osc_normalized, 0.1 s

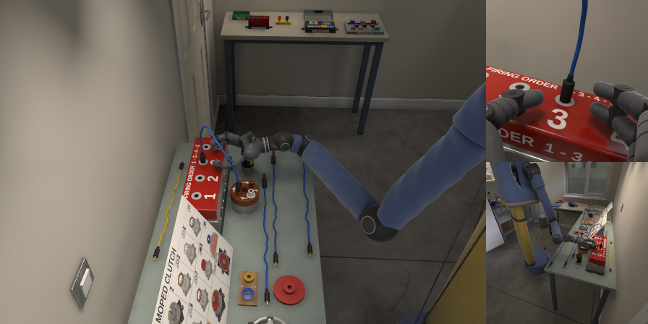R 203 -1065 172, 65 -74 -15, -73 -67 14, 63, tips 0 -42 168, 15 44 172, -15 43 172. Base. Camera 1105 -270 1193, -60 -44 -66, -59 81 -1

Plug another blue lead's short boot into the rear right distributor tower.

[-0.115, 0.122, 0.012, 0.000, 0.000, 0.000, 0.02, 0.000, 0.000, 0.000, 0.000, 0.000, 0.000, 0.000, -0.010, 0.003, 0.000, 0.000, 0.000]
